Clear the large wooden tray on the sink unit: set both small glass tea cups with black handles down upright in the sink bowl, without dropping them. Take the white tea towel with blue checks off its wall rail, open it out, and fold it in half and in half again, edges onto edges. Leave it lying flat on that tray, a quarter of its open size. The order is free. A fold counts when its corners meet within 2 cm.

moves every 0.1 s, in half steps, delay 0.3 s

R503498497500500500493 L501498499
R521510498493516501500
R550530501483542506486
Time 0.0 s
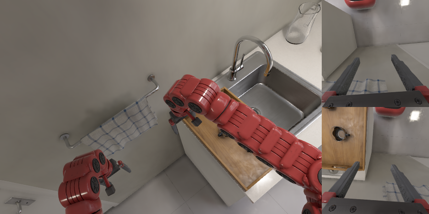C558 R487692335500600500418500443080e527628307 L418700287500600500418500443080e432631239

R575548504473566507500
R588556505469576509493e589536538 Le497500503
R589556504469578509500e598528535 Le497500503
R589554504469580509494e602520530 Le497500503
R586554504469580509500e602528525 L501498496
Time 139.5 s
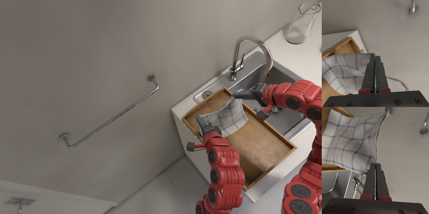C558 R539678359442565549447424537002e600669298 L501688343473548583488412547003e504690255

R499494496 L501496496
L501496496
hold
hold
hold
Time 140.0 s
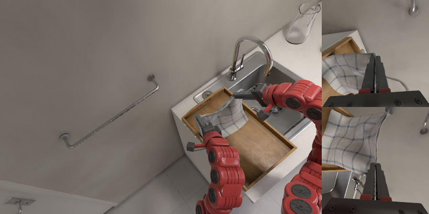C558 R539678359442565549447424537002e600669298 L501688343473548584488412547003e505690255

hold
hold
hold
hold
hold
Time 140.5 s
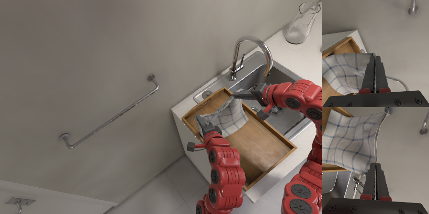C558 R539678359442565549447424537002e600669298 L501688343473548584488412547003e505690255

hold
R496498504501502499500 L496498501499500499500
R492500511500504497500 L492498509
R486500517500506497500 L487500513497500497500
R485502521500506497500 L487502516
R486504523503506497500 L487502516497502497500
R487506524 L490504516
R487508524501504499500 L490504516499502499500
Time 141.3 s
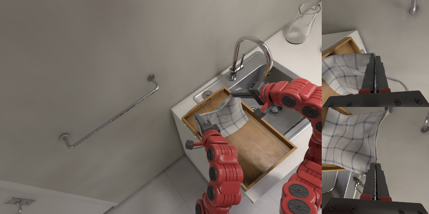C558 R538679362443566550447425539002e598669300 L500688345474549583487413547003e504689256

R487510527500504497500 L492506517499500499500
R487512527500506497500 L490506518497500497500
R489512526 L492508517
R493508516 L493506510
hold
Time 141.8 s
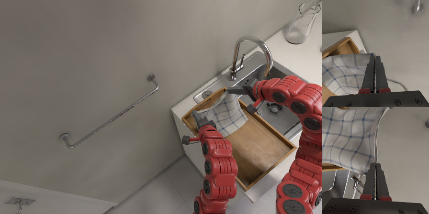C558 R535681368446566552447425540002e592670302 L498689349475551582486414549003e503688258

L500496497
R500496497
hold
hold
hold
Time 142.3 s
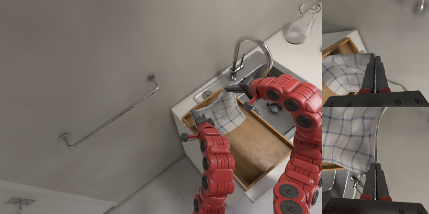C558 R534683371447567553447426541002e589671304 L497691352475552582486415550003e503687259

R499496496
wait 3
R500490497 L500492497
R500480497e496482499 L500480497e497482503
R499464496e496466499 L500464497e497466503
R499448496e497454500 L499448496e499452501
R500436494e496444504 L499436496e500442503
